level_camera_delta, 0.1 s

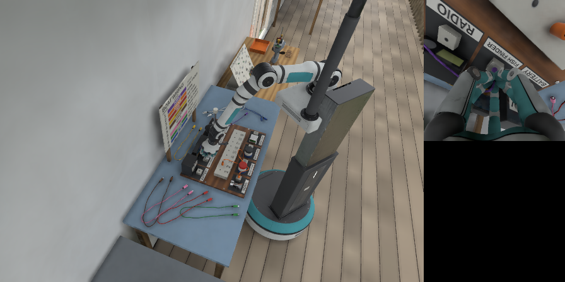R 23 1326 1031, -20 98 8, -63 -7 -78, 3, tips 0 -10 143, 9 -3 144, 5 7 144, -5 8 144, -9 -4 144. Base. Camera 2196, 3 76 65, 100 -4 0

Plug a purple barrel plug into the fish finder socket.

R499498501500500501527t500486504i514495504m509512504r491511504l486497503 B500500500
